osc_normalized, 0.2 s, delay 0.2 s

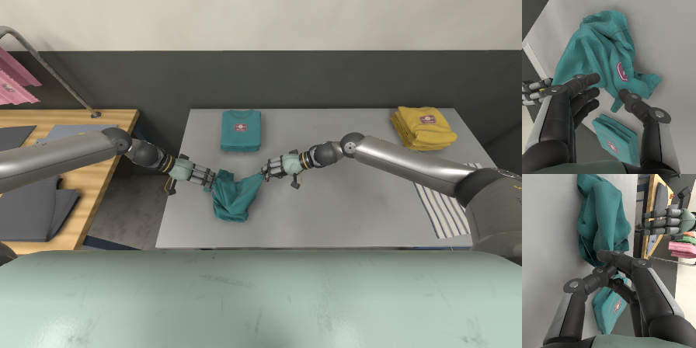R 478 -22 924, 1 81 -58, 0 58 81, 0, tips 0 2 141, 23 -7 141, 0 16 149, -23 -7 141. L 453 206 904, -2 -65 -76, 26 73 -63, 27, tips 0 23 145, 23 -21 147, 0 -22 147, -23 -22 147. Base. Head 0 60. Camera 121 1 1548, 49 0 -87, 0 -100 0

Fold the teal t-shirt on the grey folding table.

[0.000, 0.000, 0.000, 0.000, 0.000, 0.000, 1.00, 0.000, 0.000, 0.000, 0.000, 0.000, 0.000, 0.000, 0.000, 0.000, 0.000, 0.000, 0.000, 0.001, -0.009, -0.033, -0.034, 0.074, 0.099, 0.57, 0.000, 0.000, 0.000, 0.000, 0.000, 0.000, 0.000, 0.000, 0.000, 0.000, 0.000, 0.000, 0.000, 0.000, 0.000, 0.000, 0.000]
